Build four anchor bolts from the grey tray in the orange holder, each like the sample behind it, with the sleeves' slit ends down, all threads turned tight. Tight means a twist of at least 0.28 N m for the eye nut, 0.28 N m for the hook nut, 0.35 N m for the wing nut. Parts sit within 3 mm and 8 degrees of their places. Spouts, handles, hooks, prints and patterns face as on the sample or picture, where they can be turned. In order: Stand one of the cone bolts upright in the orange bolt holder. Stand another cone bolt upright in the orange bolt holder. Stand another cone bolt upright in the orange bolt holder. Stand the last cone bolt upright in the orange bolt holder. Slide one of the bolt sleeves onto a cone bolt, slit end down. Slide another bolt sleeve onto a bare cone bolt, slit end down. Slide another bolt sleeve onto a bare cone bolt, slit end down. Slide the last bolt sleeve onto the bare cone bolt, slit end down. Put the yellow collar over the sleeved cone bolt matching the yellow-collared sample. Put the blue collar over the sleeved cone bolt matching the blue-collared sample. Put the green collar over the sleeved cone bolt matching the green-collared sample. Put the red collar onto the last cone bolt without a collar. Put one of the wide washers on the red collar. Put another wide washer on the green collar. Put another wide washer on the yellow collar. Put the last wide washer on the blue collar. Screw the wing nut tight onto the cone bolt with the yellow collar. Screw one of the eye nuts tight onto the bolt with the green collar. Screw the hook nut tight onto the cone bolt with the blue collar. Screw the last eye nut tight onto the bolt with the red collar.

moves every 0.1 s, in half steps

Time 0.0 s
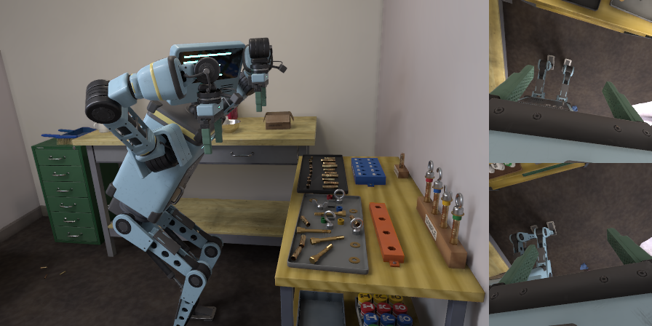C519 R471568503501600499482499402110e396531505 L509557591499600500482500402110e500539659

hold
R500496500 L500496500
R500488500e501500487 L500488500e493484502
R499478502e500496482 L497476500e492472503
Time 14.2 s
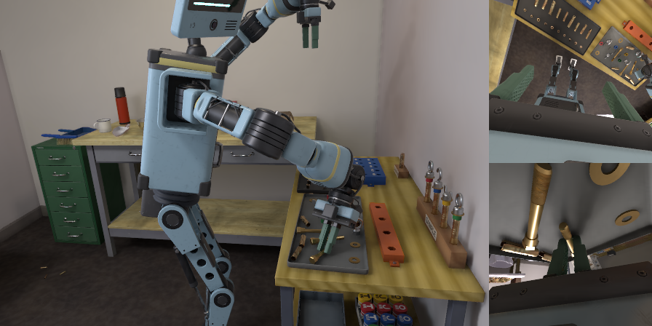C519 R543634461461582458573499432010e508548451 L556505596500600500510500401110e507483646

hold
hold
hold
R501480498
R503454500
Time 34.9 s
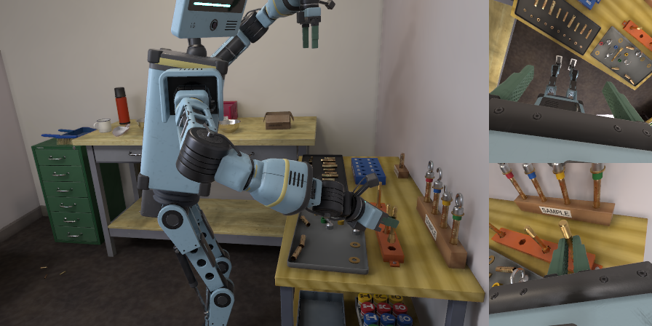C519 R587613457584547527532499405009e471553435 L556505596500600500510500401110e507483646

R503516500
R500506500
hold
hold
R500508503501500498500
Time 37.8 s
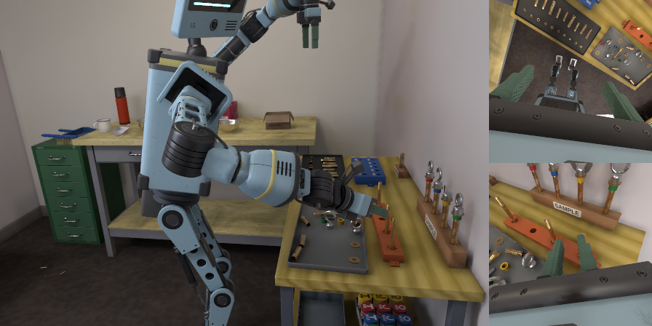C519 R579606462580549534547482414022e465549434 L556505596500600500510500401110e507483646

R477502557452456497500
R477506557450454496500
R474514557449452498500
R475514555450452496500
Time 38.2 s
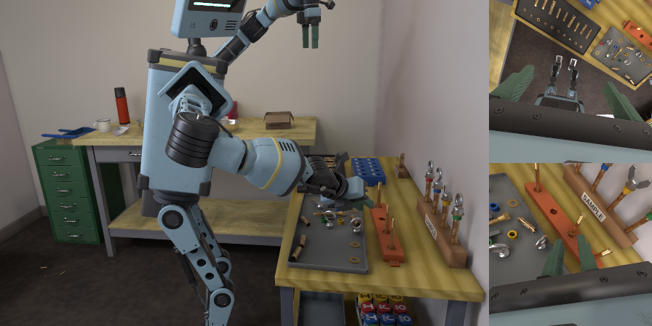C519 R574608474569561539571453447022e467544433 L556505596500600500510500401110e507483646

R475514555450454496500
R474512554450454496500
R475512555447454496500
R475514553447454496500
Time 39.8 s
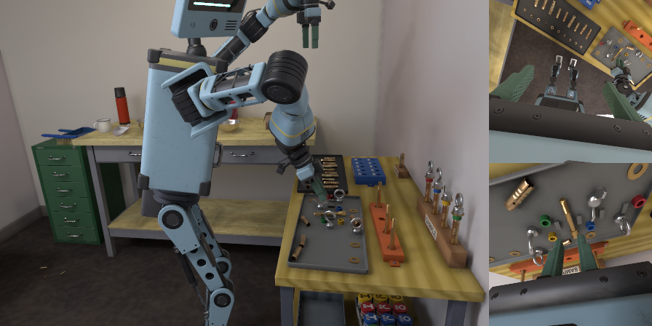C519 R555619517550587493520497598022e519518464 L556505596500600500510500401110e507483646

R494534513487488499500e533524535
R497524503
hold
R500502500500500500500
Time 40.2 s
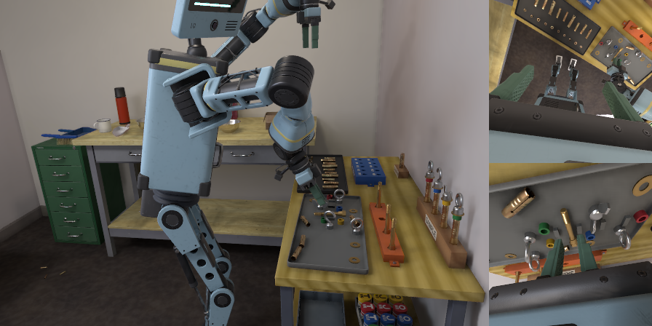C519 R555623518550586492517500599022e524521468 L556505596500600500510500401110e507483646

R500500500
R500502500
R500512497
R501524498
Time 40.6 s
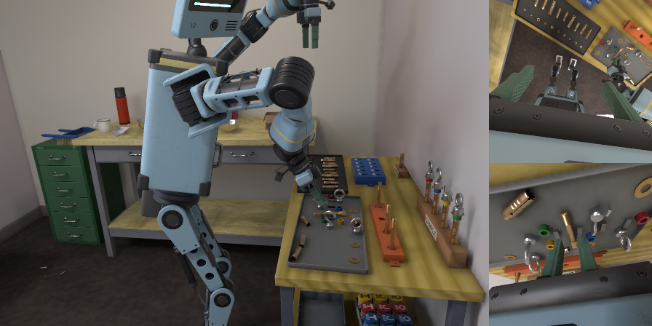C519 R555625518550586492517500599022e524522468 L556505596500600500510500401110e507483646

R501534498
R500540500
R500536500
R500526500
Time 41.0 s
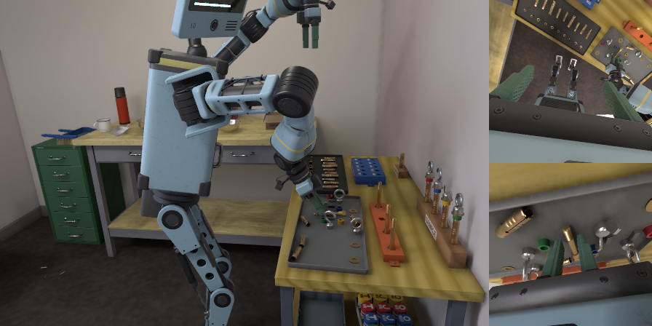C519 R555633518550586492517500599022e526528470 L556505596500600500510500401110e507483646

R500514500
hold
hold
R500500500
R500500500500500500478
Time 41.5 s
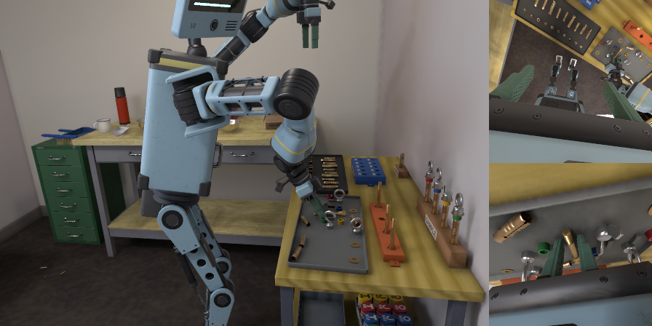C519 R555634518550586492517500599022e527529471 L556505596500600500510500401110e507483646

hold
hold
hold
hold
hold
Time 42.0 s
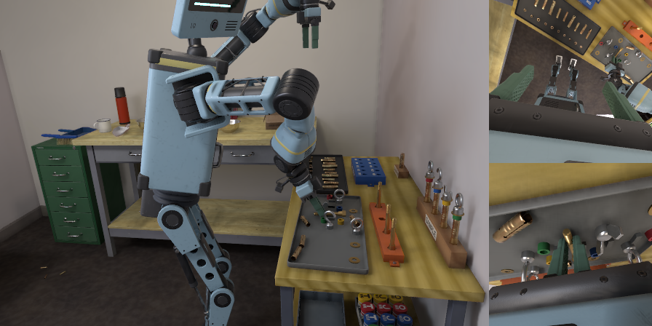C519 R555634518550586492516500599010e527529471 L556505596500600500510500401110e507483646

R500482500
R500458500
R500432500e479450484
R500418500e472440481
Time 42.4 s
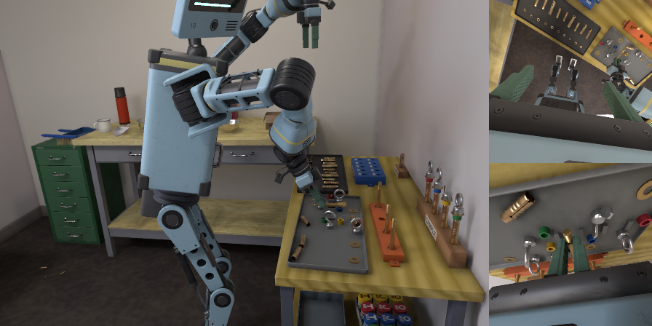C519 R555623518550586492516500599010e524523469 L556505596500600500510500401110e507483646

R500426500e474446485
R500448500e481462491
R500474500e490482496
Re497494500
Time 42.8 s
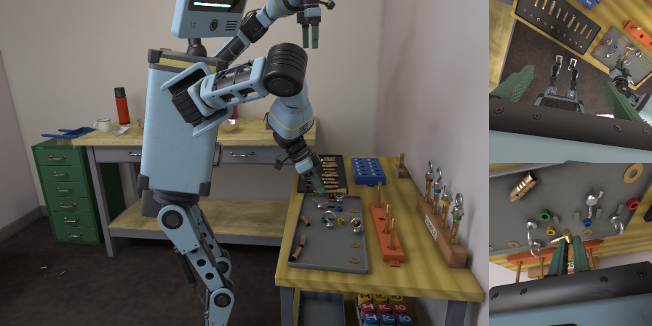C519 R555614518550586492517500599010e520514466 L556505596500600500510500401110e507483646

hold
R500500500
hold
hold
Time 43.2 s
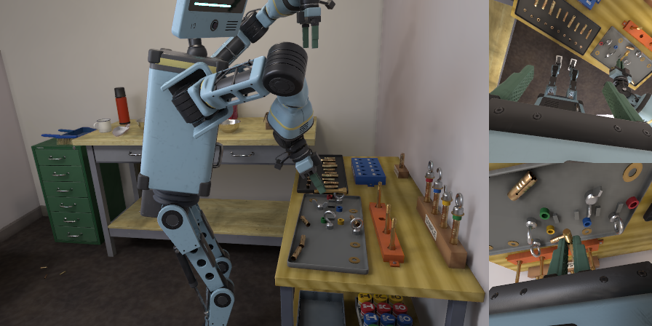C519 R555614518550586492517500599010e520514466 L556505596500600500510500401110e507483646

hold
R503500497500502500500
R504498493499504502500
R505494491499506502500
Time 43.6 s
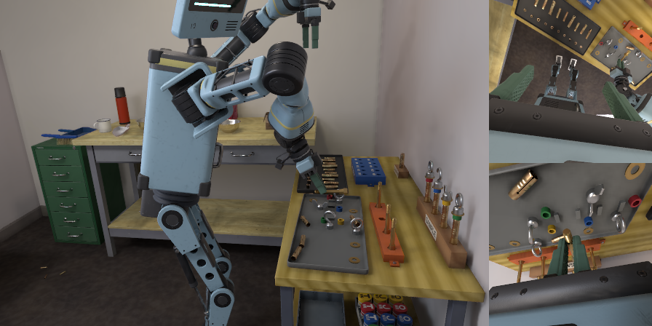C519 R555613517549587490519500598010e520513466 L556505596500600500510500401110e507483646

R506492487500508503500
R508492485502512504500
R509490481502514504500e493484502
R510488480502514504500e492482501
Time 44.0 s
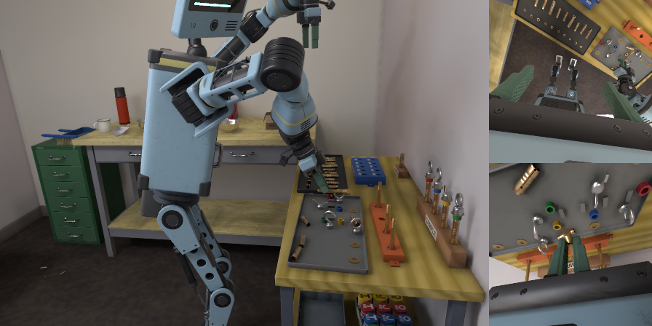C519 R557611513546588487527500596010e518511466 L556505596500600500510500401110e507483646

R511488478500516506500e492476501
R511488475502520507500e493480505
R514484472502520507500e489474501
R511486470503522508500e487478497
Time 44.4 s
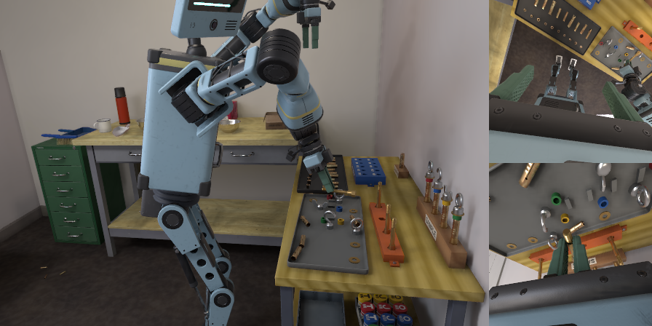C519 R560609507539591482540501592010e516506466 L556505596500600500510500401110e507483646

R511482470503524508500e487476499
R509484468503526508500e490476505
R511482467505526510500e487474502
R511480467508528509500e486476501
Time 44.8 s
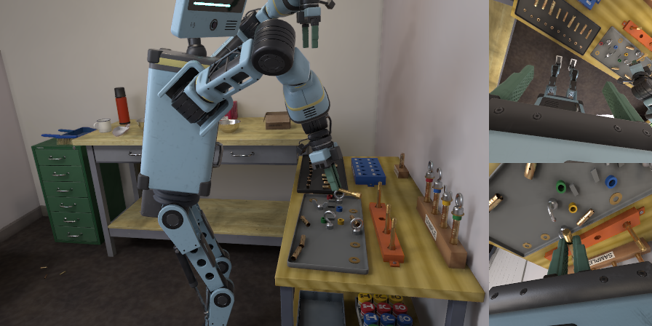C519 R562605500528594480557500582010e514501466 L556505596500600500510500401110e507483646

R506484466508530509500e489482498
R508480464508532509500e487482497
R506482463509536511500e488488495
R506482463514540512500e485492490
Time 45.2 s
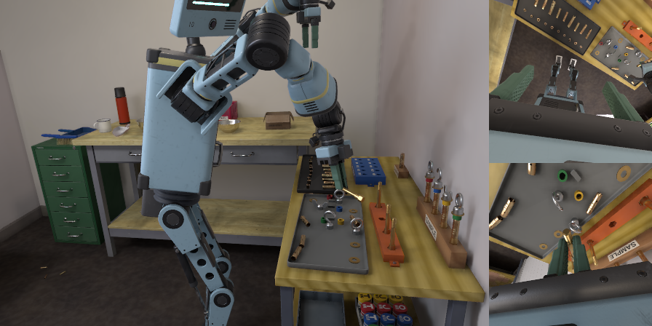C519 R563601493516597481576500565010e511498465 L556505596501600500510500401110e507483646

R506482460516546512500e482502481 Le501500498
R506480457521554513500e478510473
R503480454529566512500e469520459
R504476453537582509500e455530445 L498496499500500500500
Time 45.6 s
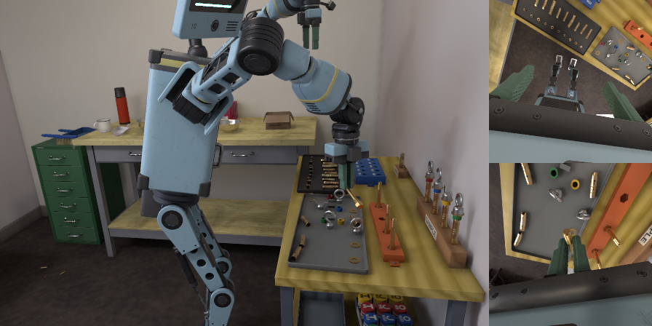C519 R564597483502600497597499525010e506500459 L556505596500600500510500401110e508484646

R504478456541590504500e447536440
R503488463541588499500e441548437
R507492471538582493500e432554438
R509494478532570488500e431556445
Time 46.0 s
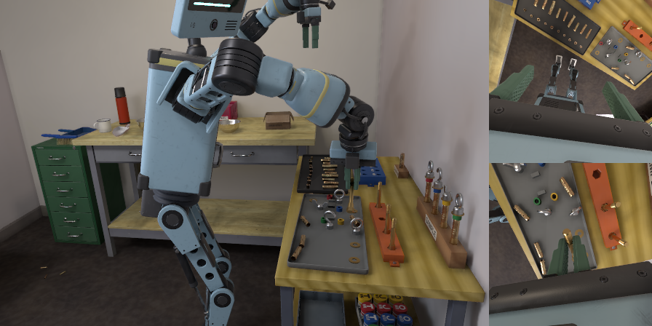C519 R565594476510597524593500462010e493510446 L556505595500600500510500401110e507483646

R507498483528562487500e433564452
R509496487523554486500e434572457
R507502492516544488500e444582467
R508500494513536488500e450588475
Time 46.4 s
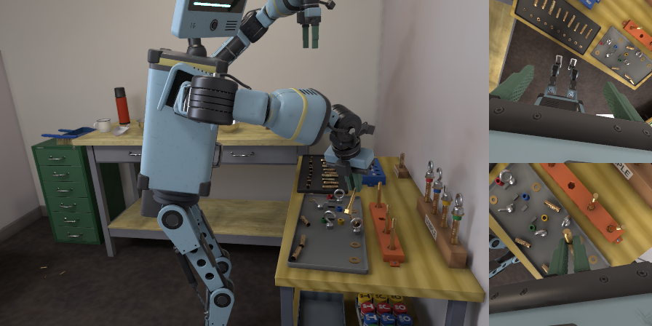C519 R567594473530590531572500431010e479525436 L556505596500600500510500401110e507483646

R507500495511532488500e456588483
R508500494509534487500e460584488
R508500494512538484500e458568493
R509502492512540481500e460552497
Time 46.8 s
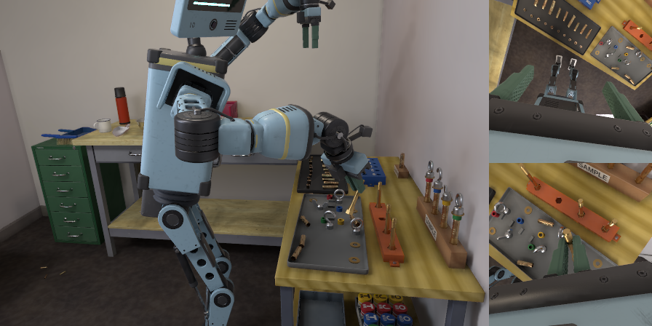C519 R569594472548583528551500414010e470542434 L556505596500600500510500401110e507483646

R509502492509540481500
R508502497507538483500
R511498499507534483500
R510502501506528484500e483532504
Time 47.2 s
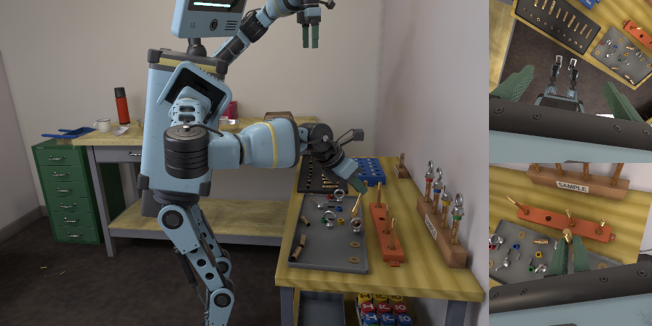C519 R571595471565574518527499404010e464550434 L556505596500600500510500401110e507483646

R510502504503524484500e488534505
R509502505503524484500e492530506
R509502505503522487500e496530507
R508502507502520489500e502536510
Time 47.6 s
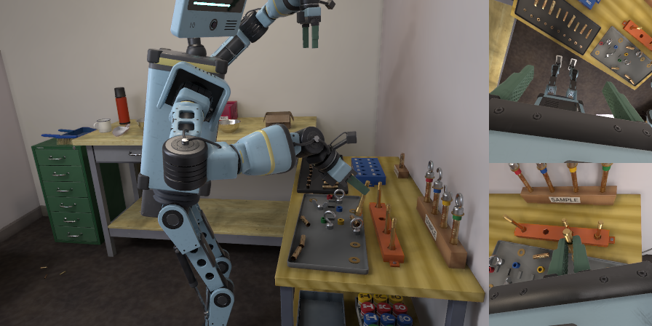C519 R573595472574566508510500401010e462557435 L556505596500600500510500401110e507483646

R509502508501518487500e501540511
R509502508501518487500e502542513
R511498509501516487500e505544515
R509502511499516489500e508548518
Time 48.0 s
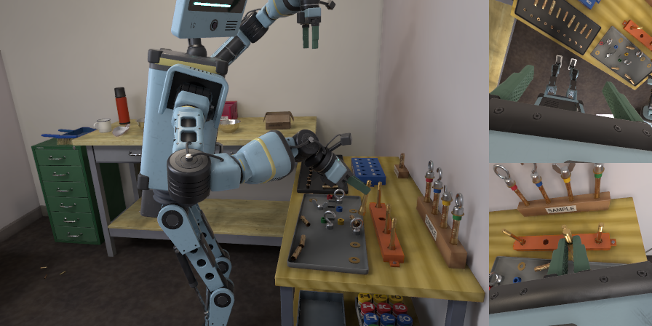C519 R575596474580559498497500400010e463566438 L556505596500600500510500401110e507483646

R511498512499514489500e510544519
R509498514501512490500
R509500514499512492500
R510500516499510492500
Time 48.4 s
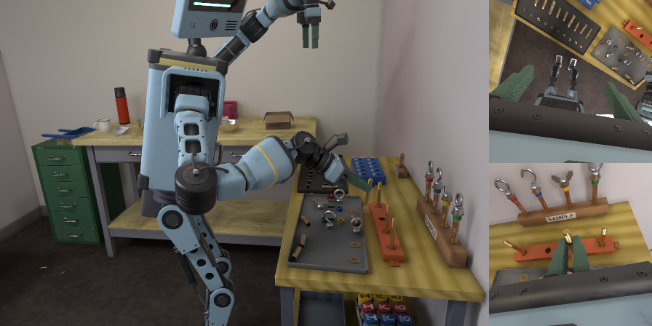C519 R577596476584553490488500401010e465575442 L556505596500600500510500401110e507483646

R510498516499510492500e514530518
R508498515498508493500
R508498512498506493500
R506498511500504494500
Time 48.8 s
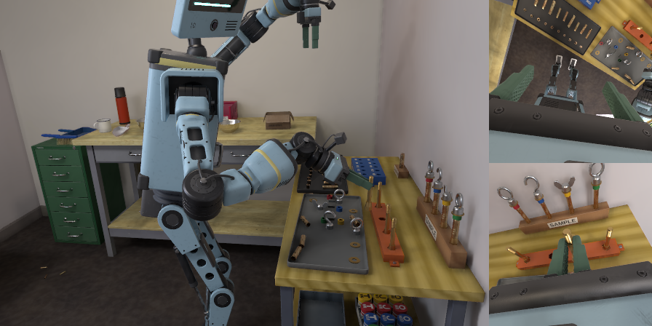C519 R579595479586549485482500402010e468581446 L556505596500600500510500401110e507483646

R505500510500504494500e509512511
R505498510500504497500
R503498505500502497500
R502498504
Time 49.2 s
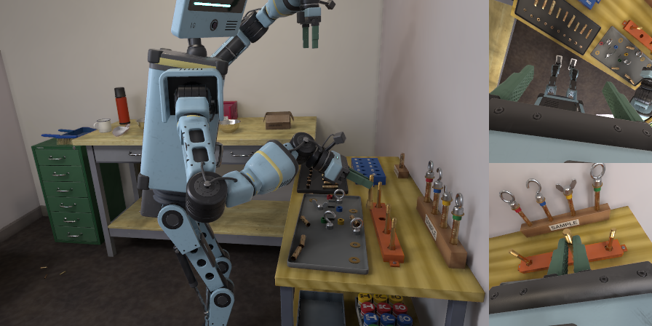C519 R580595481587547483480500402010e469584448 L556505596500600500510500401110e507483646

hold
R500500500
hold
hold
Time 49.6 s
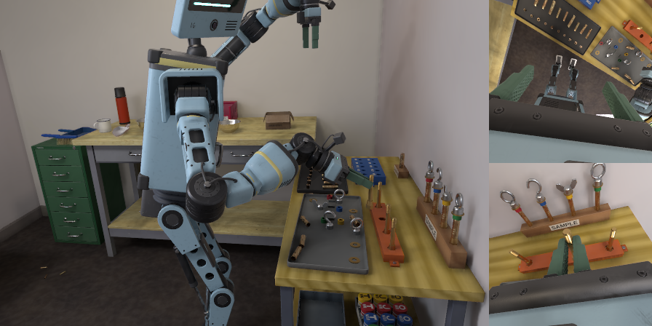C519 R580595481587547483480500402010e469584448 L556505596500600500510500401110e507483646

R500482500500502500500
R503468503499504502500
R517478515499514502500
R529502528500526500500
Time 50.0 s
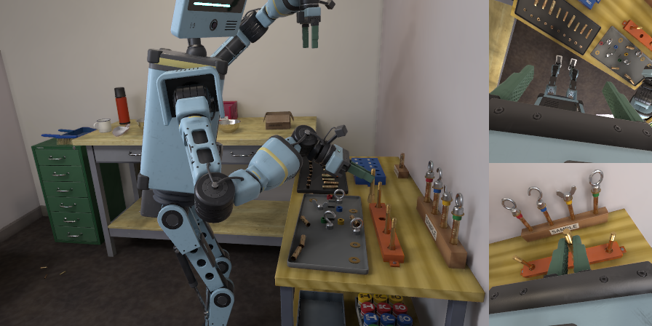C519 R582591483585547476473500404010e474585450 L556505595500600500510500401110e507483646

R536524537500534500500
R539534540498536499500
R539540540498536499500
R537540540500536500500
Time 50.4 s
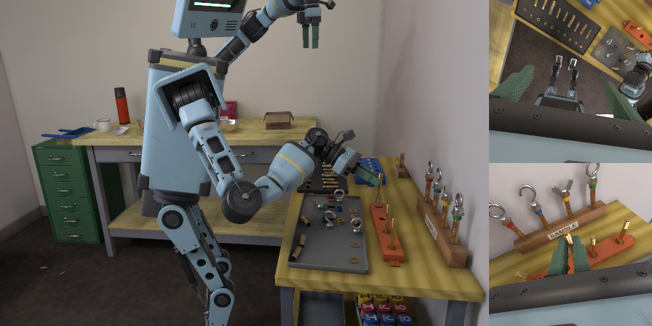C519 R590599491575547454448499414010e489599470 L556505596500600500510500401110e507483646

R535542539500534500500
R532544536499532502500e551514582
R519544524499520502500e527508551
R506538511500508500500e506506521
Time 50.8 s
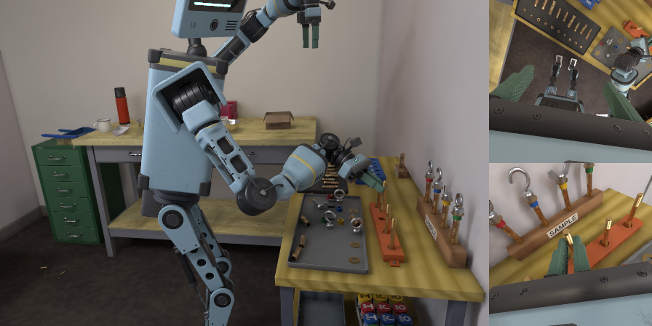C519 R596608498565547440433498426010e499603487 L556505596500600500510500401110e507483646

R499526502
hold
hold
hold
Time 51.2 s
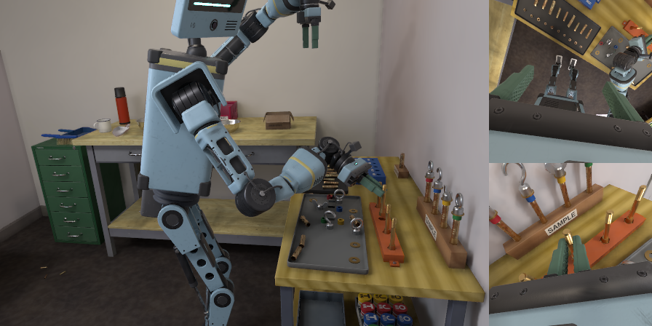C519 R595610498565547440433499426010e499603487 L556505596500600500510500401110e507483646

R501508498
R500516497
R498520499
R499518502
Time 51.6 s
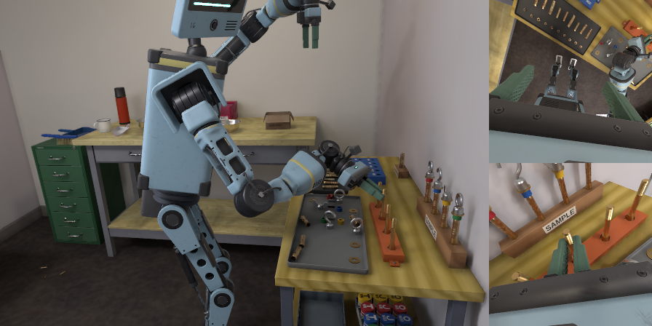C519 R595613498565547440433499426010e498604487 L556505596500600500510500401110e507483646

R502518501
R500518500
R500510500
hold
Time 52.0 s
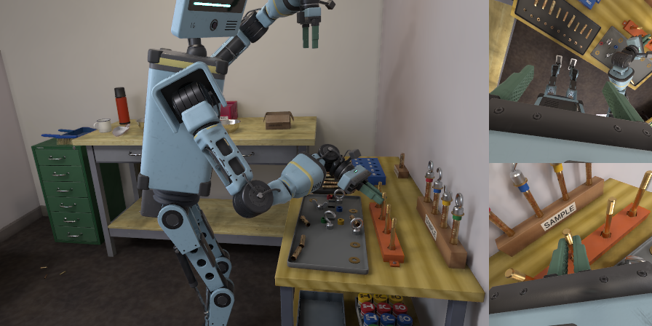C519 R595616498565546440433499426010e497605488 L556505596500600500510500401110e507483646

R500502500
hold
R500502500500500500517 L500500500
hold
hold
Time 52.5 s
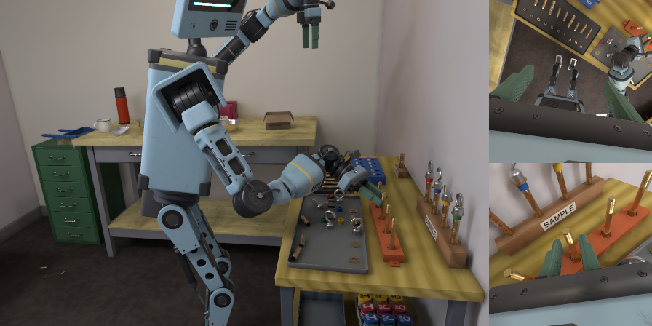C519 R595617498565546440433499426027e497605488 L556505596500600500510500401110e507483646

hold
R499498502
R489488509
R476478519506502502500
